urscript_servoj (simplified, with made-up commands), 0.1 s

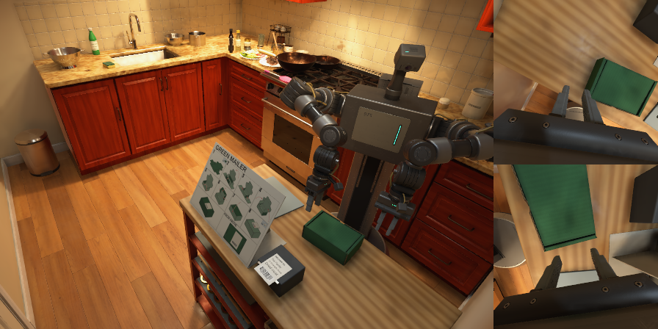R joints 116 10 -118 93 -64 14 94, 578 -96 122, 18 0 -98, 97 -19 17, 55. L joints 117 21 -113 98 -68 10 -16, 590 160 159, 24 -4 -97, -5 -100 3, 25. Torso joints 655. Base. Camera 1447 141 924, -69 -43 -58, -55 84 3
right: servoj([2.0214, 0.1672, -2.0517, 1.6312, -1.1205, 0.2422, 1.6450])
right: rq_move(127)
left: servoj([2.0473, 0.3691, -1.9668, 1.7106, -1.1916, 0.1788, -0.2739])
left: rq_move(197)
set_torso([0.655])
set_base([0.000, 0.000, 0.0000])

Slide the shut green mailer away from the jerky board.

right: servoj([2.0131, 0.1933, -2.0559, 1.6611, -1.1165, 0.2205, 1.6464])
right: rq_move(70)
left: servoj([2.0035, 0.3498, -1.9350, 1.6562, -1.2216, 0.1737, -0.0254])
left: rq_move(120)
set_base([0.000, 0.000, 0.0001])
